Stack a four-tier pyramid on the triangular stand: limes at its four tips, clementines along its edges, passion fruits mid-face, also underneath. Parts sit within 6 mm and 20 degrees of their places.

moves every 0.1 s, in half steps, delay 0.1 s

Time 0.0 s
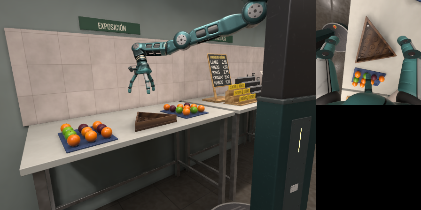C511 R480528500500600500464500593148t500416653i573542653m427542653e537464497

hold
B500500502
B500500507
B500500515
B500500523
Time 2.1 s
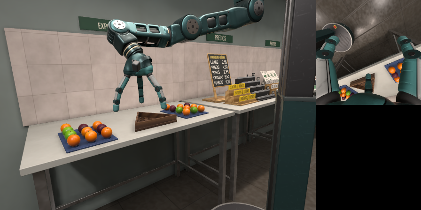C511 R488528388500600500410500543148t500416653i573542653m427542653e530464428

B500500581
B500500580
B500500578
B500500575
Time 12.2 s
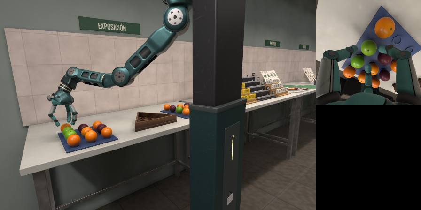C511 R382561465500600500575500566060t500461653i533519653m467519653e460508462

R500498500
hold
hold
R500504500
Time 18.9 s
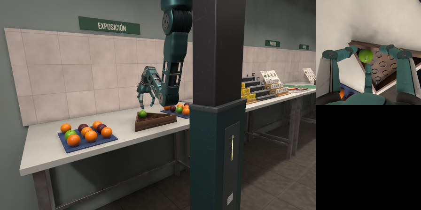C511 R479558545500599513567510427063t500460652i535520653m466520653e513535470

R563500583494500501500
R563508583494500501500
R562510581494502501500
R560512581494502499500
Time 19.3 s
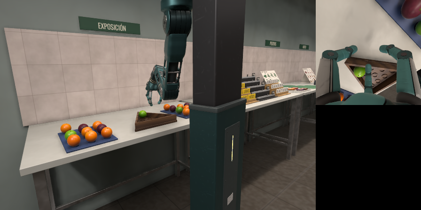C511 R492558563500600507567506426063t500460652i535520653m466520653e515530485

R561514583494502499500
R561514583494502501500
R560512581496502500500
R558508575496500500500
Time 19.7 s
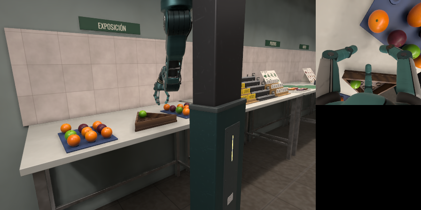C511 R506561581500600502566502425063t500460652i535520653m466520653e520521501

R553506566498500500500
R538506548
R522506528
R509504511500500498500
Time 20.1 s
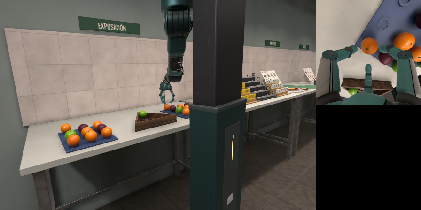C511 R516563594499600500566500425063t500460652i535520653m466520653e525508514

hold
R498500500
hold
hold
R500516500
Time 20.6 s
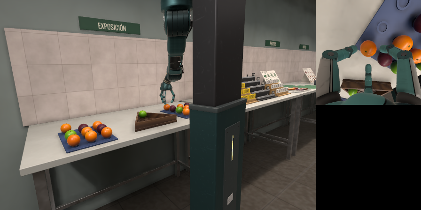C511 R516563595500600500566500424063t500460652i535520653m466520653e526505516

R500532500t500503500i497498500m502499500
R500538500i496497499m504498499
R498536500t500506499i491495498m509495498
R498526500t500504500i496498500m504498500
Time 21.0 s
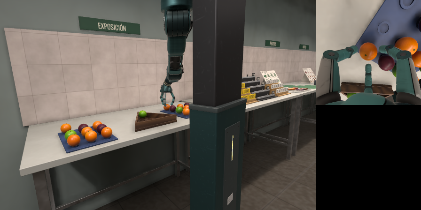C511 R516568595500600499566499425059t500462652i533519653m467519653e526505516

R500514500t500504500i496498500m503498500
R500508500t500504501i501501501m499501501
R500504500t500501500i499499500m501499500
Rt500503499i494497498m506497498
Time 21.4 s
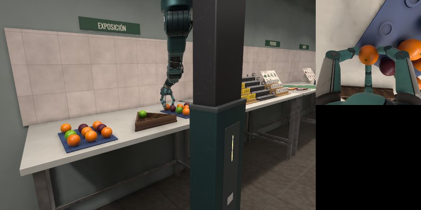C511 R516572595500600500566500424051t500467653i529517653m471517652e526504517

Rt500506497i489494496m511494496
Rt500508497i488493496m512493496
hold
R500498498
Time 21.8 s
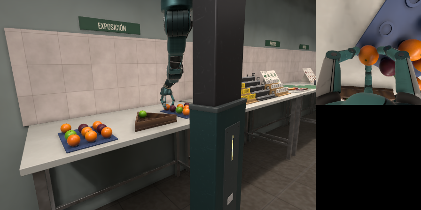C511 R516572595500600500566500424048t500468652i528516652m472516652e526504516

R495488493m510494497
R490476485
R477466465502500502500
R467458442503498506500
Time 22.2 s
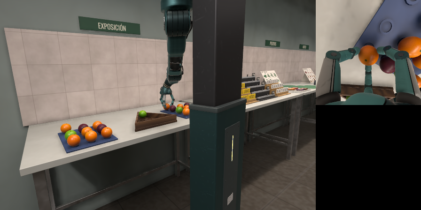C511 R515570593500600500566500424048t500468652i528516652m472516652e525508514

R458458423503498508500
R451458413505496509500
R448464408505496511500
R448470406505496511500
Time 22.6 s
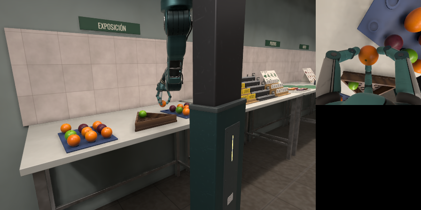C511 R507561578495600504567506426048t500468652i528516652m472516652e522522499

R448474404503496512500
R447476402503496512500
R449482401505496511500
R449486401505496511500
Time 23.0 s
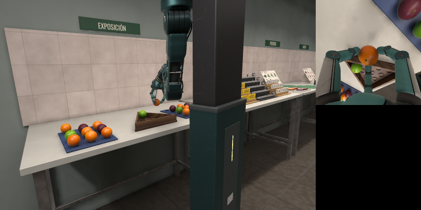C511 R495555557486599508568515428048t500468652i528516652m472516652e520532482

R449494399503496512500
R451502401503496512500
R454520409505496511500
R456538419505496509500
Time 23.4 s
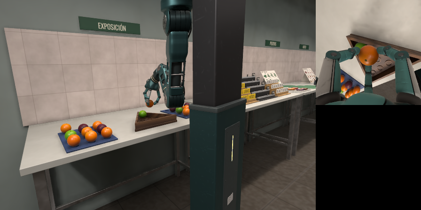C511 R484553536478597512568524431048t500468652i528516652m472516652e520538462

R463554446503496508500
R472564473
R481554492
R488538501
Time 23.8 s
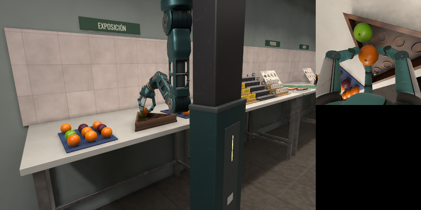C511 R476564523473595514568529433048t500468652i528516652m472516652e524539445

R493524505
R496516502t500506498i491495497m509495497
R498508500t500502499i496498499m504498499
R500502500t500499500i501500500m499500500
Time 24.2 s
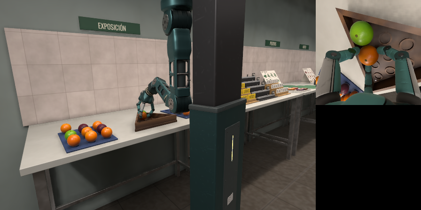C511 R474570524473595514568529433048t500468652i528516652m472516652e525539444

Rt500499500
Rt500498500i501501500m499501500
Ri501501500m499501500
hold
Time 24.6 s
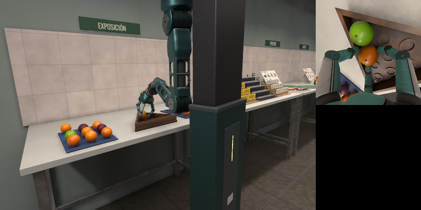C511 R474571524473595514568529433052t500466652i530517652m470517652e525539444

hold
R502486500
R508470501t500499500i501501500m499501500
R521452509500502500500i502501500m498501500
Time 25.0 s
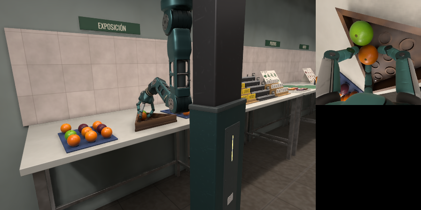C511 R474570523473595514568529433054t500465652i531518652m470517652e525539444

R539442519498504500500t500498500
R561452535496508499500t500498501
R579468549493510495500m499501500
R586484556493512495500
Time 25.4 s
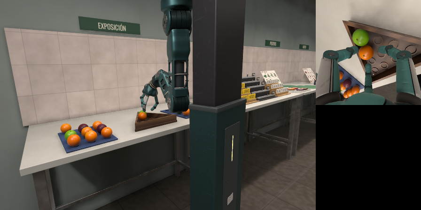C511 R483559528473595514566529431058t500463652i532519652m468518652e523539450

R588496560493514495500
R590502561495514493500i501500500
R590504559495514493500
R588508558493514495500
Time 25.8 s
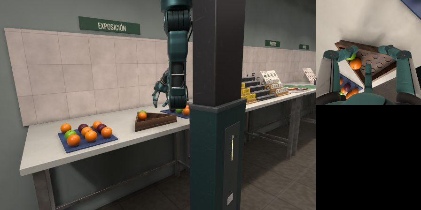C511 R502557541478597512560523423059t500462653i532519652m467519652e524538463

R588510560493514495500
R588510562495514493500
R588510560495514493500
R588510560495514495500
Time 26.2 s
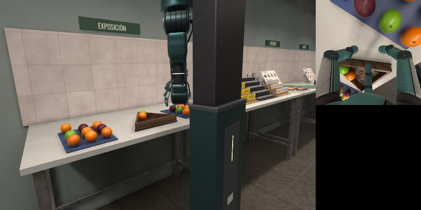C511 R522559554483598509552516416059t500462653i533519652m467519652e529534476

R588510560495514495500
R588510560495514493500
R588508560495514493500
R588504560495514495500
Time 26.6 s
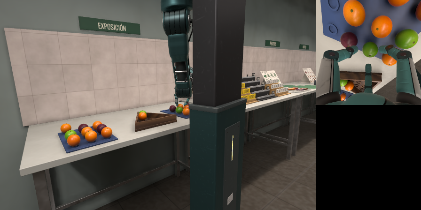C511 R541562567488599506544510411059t500462653i533519652m467519652e537527488

R588502558495514495500
R583498554497510494500
R577494549500506496500
R555496536500504498500
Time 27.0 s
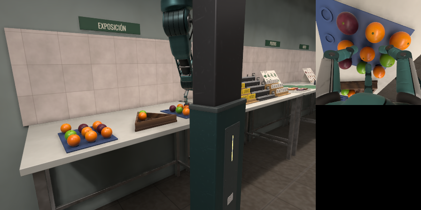C511 R561562580491600502535505407059t500462653i533519652m467519652e546516501

R533500520
R513502508
hold
hold
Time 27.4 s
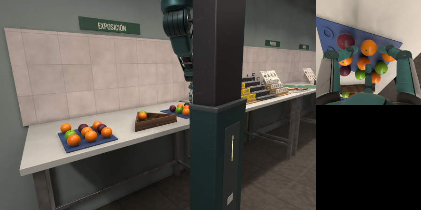C511 R569562585492600502534505406059t500462653i533519652m467519652e551508507

hold
R500516500
R500530500t500503500i498499500m502499500
R498534500t500504499i496498499m504498499
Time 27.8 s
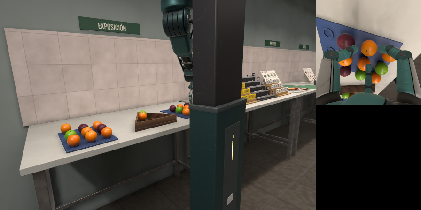C511 R569563585492600503534505406059t500462653i533519652m467519652e551508507

R498532500t500502500i499499500m501499500
R498524500t500505500i496498500m504498500
R500514500
Rt500505500i496498500m503498500
